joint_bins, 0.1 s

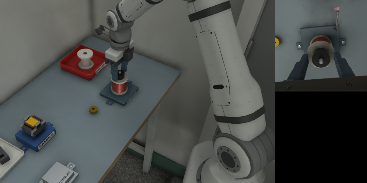R joints 35 32 105 0 42 -23, 489 -297 100, 0 0 -100, -20 -98 0, 52. Torso joints 484. Base. Camera 188 480 821, 20 -69 -70, -94 -33 5

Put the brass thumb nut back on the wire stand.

127 125 127 127 133 127 120 128 128 128 128
